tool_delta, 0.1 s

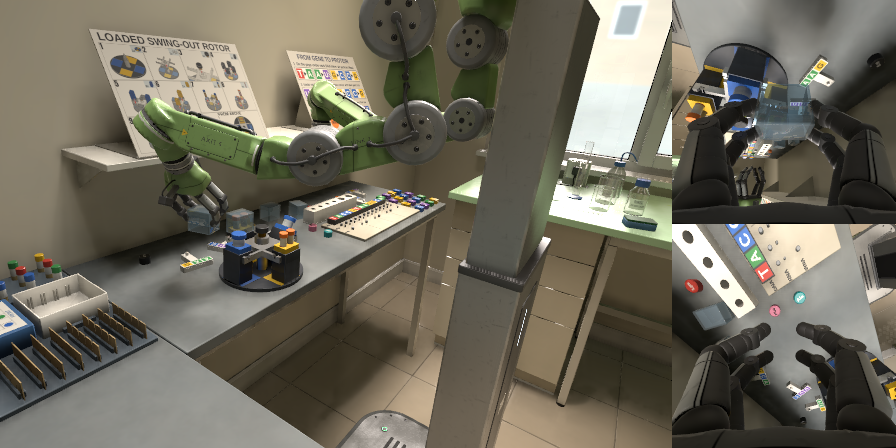R -33 340 1300, 1 100 -2, 42 -2 -91, 28, tips 19 -22 146, 18 22 147, -18 22 147, -18 -21 147. L -286 343 917, 14 87 48, -95 -1 30, 52, tips 18 34 146, 18 -34 146, -18 -34 146, -18 34 146. Base. Camera 527, 2 35 94, 100 -7 0

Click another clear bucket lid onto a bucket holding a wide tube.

R500500500500500500499t500500500i500499500m500500500r500500500 L476458498513499519485t500475493i500536488m500535488r500465488 B500500500
